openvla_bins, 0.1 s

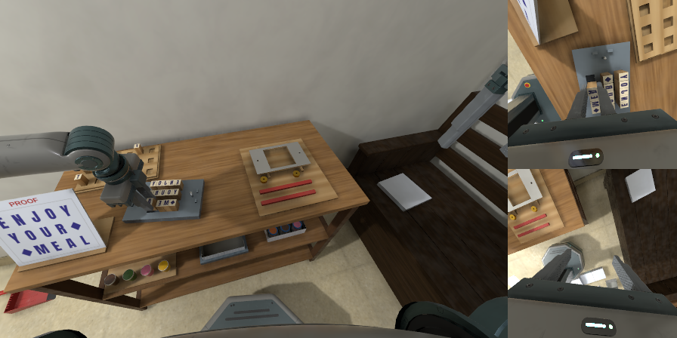R 450 -49 383, 0 65 76, 97 18 -15, 102. L -324 104 592, -1 56 83, -7 -83 55, 23. Base. Camera 585, 0 -65 -76

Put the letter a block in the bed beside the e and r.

128 128 128 128 128 128 203 129 129 129 128 128 128 30 128 128 128
